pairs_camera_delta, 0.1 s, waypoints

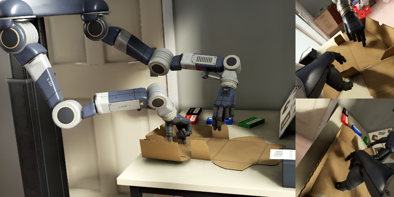R 111 169 1453, 15 98 16, 55 -22 81, 52, tips 16 1 124, 15 92 125, 6 44 74, -10 40 66, -21 39 60. L 276 96 1515, 1 97 24, 39 -22 89, 67, tips 15 -8 124, 23 -90 125, 6 -91 125, -10 -40 66, -22 -39 60. Base. Camera 498, -7 -97 -21

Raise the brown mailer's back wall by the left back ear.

R: position x=-1 y=+17 z=+1 rotation rx=+0.1 ry=-0.4 rz=+0.0 grip=-15 thumb thumb_x=-7 thumb_y=+5 thumb_z=+0 index index_x=+1 index_y=-1 index_z=+0 middle middle_x=+0 middle_y=+0 middle_z=+0 ring ring_x=+1 ring_y=+0 ring_z=+0 little little_x=+1 little_y=+0 little_z=+0 | L: position x=+1 y=+3 z=+0 rotation rx=+0.0 ry=-0.5 rz=+0.0 grip=-8 thumb thumb_x=+0 thumb_y=-5 thumb_z=+0 index index_x=+0 index_y=+5 index_z=+0 middle middle_x=+0 middle_y=+5 middle_z=+0 ring ring_x=+0 ring_y=+0 ring_z=+1 little little_x=+1 little_y=+0 little_z=+0 | base forward=+0 left=+0 turn_left=+0.0
